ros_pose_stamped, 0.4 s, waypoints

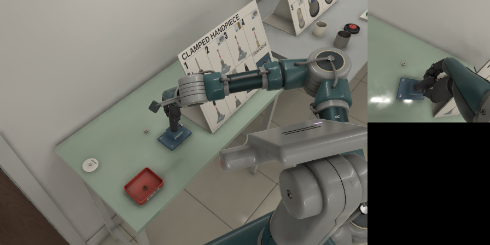R 580 -30 111, -1 1 -100, 100 4 -1, 19, tips 15 30 124, 24 64 125, 6 64 126, -10 41 56, -21 41 52. Base. Camera -31 193 864, 59 -25 -77, -42 -91 -3
pose: {position: {x: 0.5800, y: -0.0304, z: 0.1109}, orientation: {x: -0.692, y: -0.722, z: 0.000, w: 0.005}}
gripper: {position: 0.0188}
thumb: {thumb_x: 0.0149, thumb_y: 0.0304, thumb_z: 0.1240}
index: {index_x: 0.0242, index_y: 0.0643, index_z: 0.1254}
middle: {middle_x: 0.0057, middle_y: 0.0642, middle_z: 0.1255}
ring: {ring_x: -0.0096, ring_y: 0.0415, ring_z: 0.0564}
little: {little_x: -0.0215, little_y: 0.0407, little_z: 0.0516}
base: {forward: 0.0000, left: 0.0000, turn_left: 0.000}

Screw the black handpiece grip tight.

pose: {position: {x: 0.5805, y: -0.0294, z: 0.1112}, orientation: {x: -0.939, y: -0.343, z: 0.001, w: 0.000}}
gripper: {position: 0.0037}
thumb: {thumb_x: 0.0172, thumb_y: 0.0555, thumb_z: 0.1143}
index: {index_x: 0.0217, index_y: 0.0508, index_z: 0.1212}
middle: {middle_x: 0.0053, middle_y: 0.0507, middle_z: 0.1200}
ring: {ring_x: -0.0106, ring_y: 0.0433, ring_z: 0.0556}
little: {little_x: -0.0213, little_y: 0.0411, little_z: 0.0512}
base: {forward: -0.0001, left: -0.0001, turn_left: 0.000}
